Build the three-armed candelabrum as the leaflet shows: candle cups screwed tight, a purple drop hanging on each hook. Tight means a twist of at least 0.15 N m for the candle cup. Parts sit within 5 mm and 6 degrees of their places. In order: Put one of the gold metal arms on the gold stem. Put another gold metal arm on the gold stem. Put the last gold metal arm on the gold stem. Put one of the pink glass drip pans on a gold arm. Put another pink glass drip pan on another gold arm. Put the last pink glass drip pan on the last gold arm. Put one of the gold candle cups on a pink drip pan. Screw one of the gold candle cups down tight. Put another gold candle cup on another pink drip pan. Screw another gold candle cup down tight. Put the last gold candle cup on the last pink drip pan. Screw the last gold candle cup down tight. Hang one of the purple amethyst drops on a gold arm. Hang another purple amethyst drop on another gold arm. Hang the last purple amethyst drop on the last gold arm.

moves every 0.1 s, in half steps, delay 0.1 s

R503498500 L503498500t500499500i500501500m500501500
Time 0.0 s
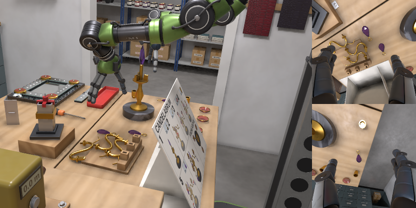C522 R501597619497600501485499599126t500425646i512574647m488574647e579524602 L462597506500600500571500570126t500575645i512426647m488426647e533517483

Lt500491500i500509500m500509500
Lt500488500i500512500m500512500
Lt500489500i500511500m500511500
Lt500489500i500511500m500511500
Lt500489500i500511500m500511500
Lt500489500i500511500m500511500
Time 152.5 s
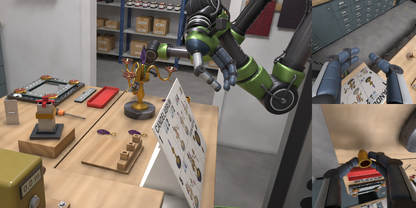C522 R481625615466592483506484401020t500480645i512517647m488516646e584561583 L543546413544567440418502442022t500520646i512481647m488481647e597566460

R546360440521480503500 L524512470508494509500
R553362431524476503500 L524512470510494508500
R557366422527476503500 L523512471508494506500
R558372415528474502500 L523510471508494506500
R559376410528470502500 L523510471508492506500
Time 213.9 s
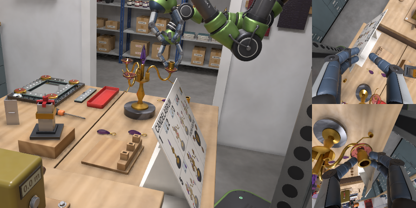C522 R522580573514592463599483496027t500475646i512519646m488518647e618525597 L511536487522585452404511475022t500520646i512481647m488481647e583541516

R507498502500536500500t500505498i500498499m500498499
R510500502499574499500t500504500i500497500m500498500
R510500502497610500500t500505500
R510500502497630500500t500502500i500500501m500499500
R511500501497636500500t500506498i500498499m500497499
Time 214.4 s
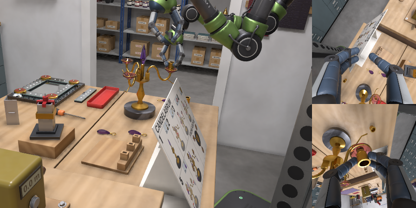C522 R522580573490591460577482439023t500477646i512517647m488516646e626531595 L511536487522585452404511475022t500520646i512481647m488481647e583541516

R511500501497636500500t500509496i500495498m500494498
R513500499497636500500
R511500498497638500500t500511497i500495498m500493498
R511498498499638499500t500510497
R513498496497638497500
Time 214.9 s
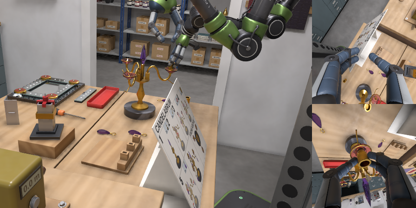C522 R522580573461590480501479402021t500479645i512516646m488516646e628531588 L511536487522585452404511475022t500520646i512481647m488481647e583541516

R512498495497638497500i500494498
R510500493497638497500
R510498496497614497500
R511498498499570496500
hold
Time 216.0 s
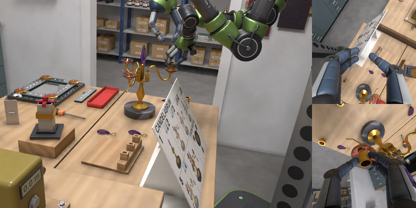C522 R522580573460590517424477440020t500480645i512518646m488517647e614519580 L511536487522585452404511475022t500520646i512481647m488481647e583541516

R506498500
R504498502500500500500
hold
hold
hold
R503498500500500500500
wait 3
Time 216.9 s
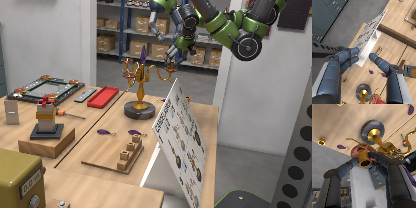C522 R522580573460590517424477440020t500480645i512517646m488516647e613519580 L511536487522585452404511475022t500520646i512481647m488481647e583541516

hold
R508498500499494499500t500504499i500496498m500495498
R511498501499482496500t500501500i500499500m500499500
R510498502500444497500t500499500i500501500m500501500
R508498503501406499500t500497500i500502500m500502500
R508500506503376500500t500496500i500503500m500503500
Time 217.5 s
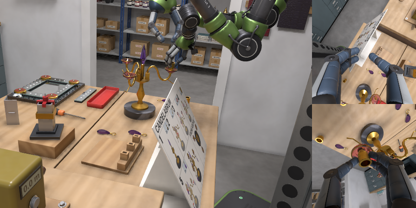C522 R522580573458591502448478418025t500477645i512519647m488519647e618523582 L511536487522585452404511475022t500520646i512481647m488481647e583541516

R505498509504366502500
R502498509505362503500t500499500i500502500
R498498507505362503500t500501500
R496498504505362503500
R496498504505362503500i500502500m500503499
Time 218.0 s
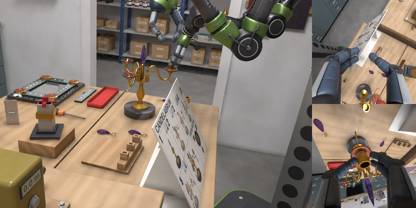C522 R523580573471591470532480407028t500476645i512521647m488521647e629532591 L511536487522585452404511475022t500520646i512481647m488481647e582541516

R496498504504362504500
R497498503503364503500
R496496501503364503500
R496496498503370503500
R497496500501406504500
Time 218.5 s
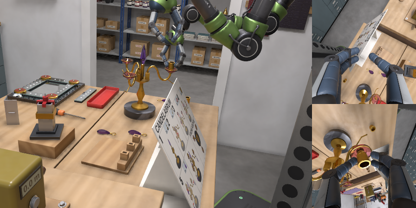C522 R522580573507592461595482475031t500476645i512523647m488523646e621527596 L511536487522585452404511475022t500520646i512481647m488481647e582541516

hold
hold
hold
Rt500499500
hold
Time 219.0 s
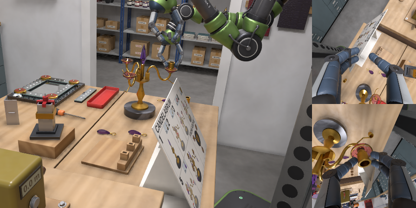C522 R522580573514592463599483497030t500476645i512523647m488523646e618525597 L511536487522585452404511475022t500520646i512481647m488481647e583541516

Ri500495500m500496500
hold
R503498500500504500500i500495500m500496500
R504498499500508500500i500495500m500496500
R506498500500530500500i500496500m500496500
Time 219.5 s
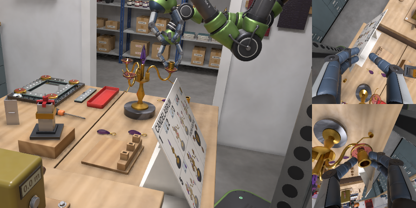C522 R522580573514592463598483495026t500475645i512518647m488519646e618525597 L511536487522585452404511475022t500520646i512481647m488481647e583541516

R508498500499564499500m500496500
R510500502497596500500t500507498i500495498m500496499
R510498502497614500500t500519493i500487494m500489495
R508498500497620500500t500529487i500479490m500481491
R508498500497620500500t500530485i500479490m500480490
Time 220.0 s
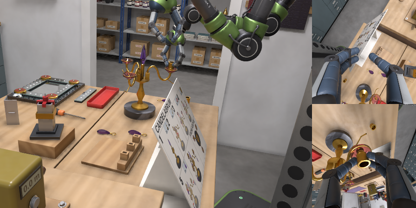C522 R522580573490591460577482439019t500478644i512514645m488515645e628531595 L511536487522585452404511475022t500520646i512481647m488481647e583541516

R508498500499600501500t500530485i500478490m500479490
R507496502499564501500t500529486
hold
hold
hold
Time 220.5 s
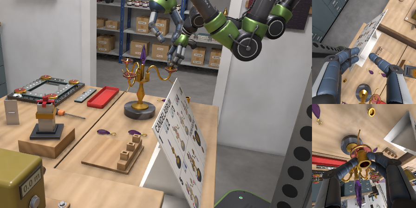C522 R522581574472591468542481411018t500479644i512514645m488515645e630532592 L511536487522585452404511475022t500520646i512481647m488481647e583541516

hold
R508496500499528499500
R510496499499552499500
R510496499499552499500
hold
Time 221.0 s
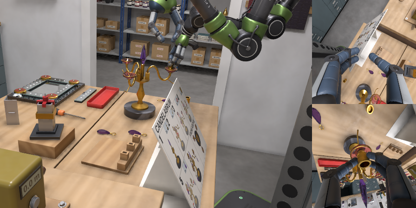C522 R522581574467590474523480405018t500479644i512514645m488515645e630532590 L511536487522585452404511475022t500520646i512481647m488481647e583541516

hold
hold
hold
hold
R510496499499524499500
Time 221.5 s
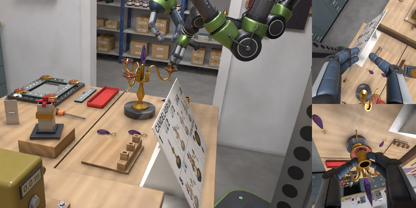C522 R522581574465591475518480404018t500479644i512514645m488515645e629532590 L511536487522585452404511475022t500520646i512481647m488481647e583541516

R510496499499544499500
R509496498499544499500
hold
R508496500
hold
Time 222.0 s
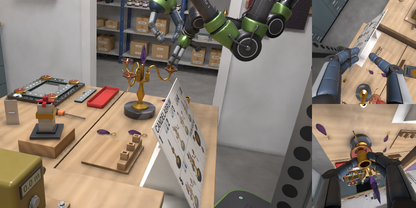C522 R522581574461590483497480402018t500479644i512514646m488515645e628530588 L511536487522585452404511475022t500520646i512481647m488481647e583541516

hold
R510496499500526500500
R511496498499548499500
R511496498499548499500
hold
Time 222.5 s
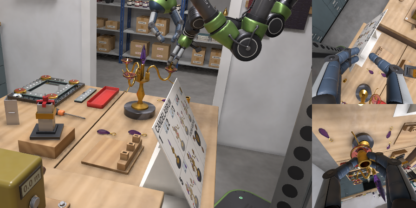C522 R522581574458590490478479405018t500480644i512514646m488515645e625529586 L511536487522585452404511475022t500520646i512481647m488481647e583541516

hold
Rt500527487i500477489m500478490
hold
hold
R510496499499520499500
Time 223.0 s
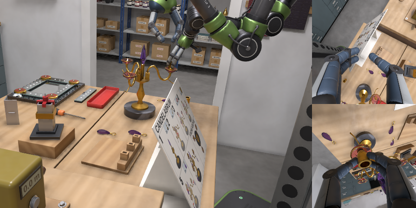C522 R522581574458590492473479406018t500480644i512514646m488515645e625529586 L511536487522585452404511475022t500520646i512481647m488481647e583541516

R510496496499540499500
R510496496499558499500
R510496496499560499500
R511496498499544499500
hold
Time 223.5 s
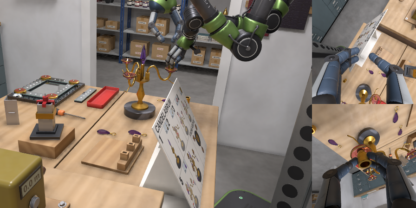C522 R522581573457590505444478420018t500480644i512515646m488515645e620524583 L511536487522585452404511475022t500520646i512481647m488481647e583541516

hold
hold
hold
R510496499499520499500
R510496496497538497500
R510496496497554497500
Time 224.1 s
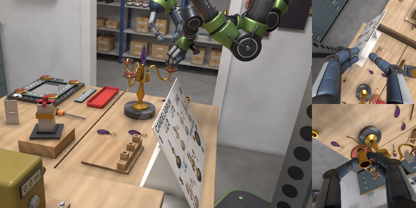C522 R522581573457590509437478425018t500480644i512515646m488515646e617522582 L511536487522585452404511475022t500520646i512481647m488481647e583541516

R510496496497556497500
R511496498499542499500
hold
Rt500526488i500476489m500477489
hold
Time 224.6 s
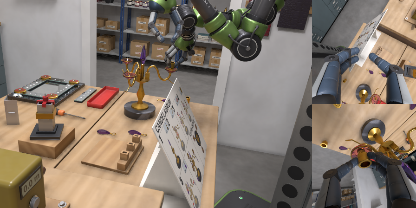C522 R522581573462590520418477447018t500480643i512515646m488515646e612517580 L511536487522585452404511475022t500520646i512481647m488481647e583542516

hold
R506496500500500500500
hold
hold
hold
R504498502500500500500
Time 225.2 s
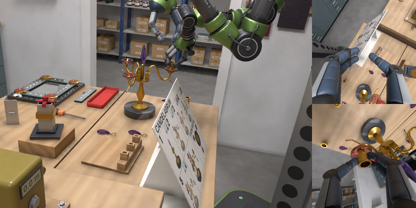C522 R522581573461590520419477447018t500480644i512515646m488515646e612517579 L511536487522585452404511475022t500520646i512481647m488481647e583541516

hold
hold
hold
R503498500500500500500
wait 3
R508496500499500499500t500521491i500480491m500481491
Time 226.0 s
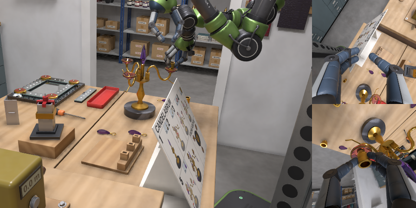C522 R522581573461590520419477446018t500480644i512515646m488515645e612517579 L511536487522585452404511475022t500520646i512481647m488481647e583541516

R511496498497498497500t500508497i500492497m500492497
R513496499499494496500t500499500i500501500m500501500
R511496501499482496500t500498500i500502500m500502500
R511496503501446499500t500497500i500502500m500502500
R508498506503404500500
